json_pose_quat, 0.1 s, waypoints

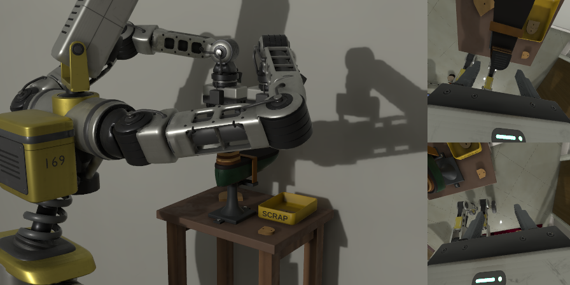R 360 -299 267, 0 0 -100, 13 -99 0, 65. L 426 -82 245, 0 0 -100, 13 -99 0, 77. Base. Camera -623 -1129 582, 67 70 -24, 72 -70 -1
{"right": {"position": [0.360, -0.299, 0.267], "rotation": [0.000, -0.998, -0.063, 0.002], "gripper": 0.065}, "left": {"position": [0.426, -0.082, 0.245], "rotation": [0.000, -0.998, -0.063, 0.001], "gripper": 0.077}, "base": [0.000, 0.000, 0.000]}

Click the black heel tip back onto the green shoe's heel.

{"right": {"position": [0.360, -0.299, 0.266], "rotation": [0.003, -0.998, -0.063, -0.002]}, "left": {"position": [0.377, -0.067, 0.301], "rotation": [-0.001, -0.998, -0.063, -0.001]}, "base": [0.000, 0.000, -0.001]}
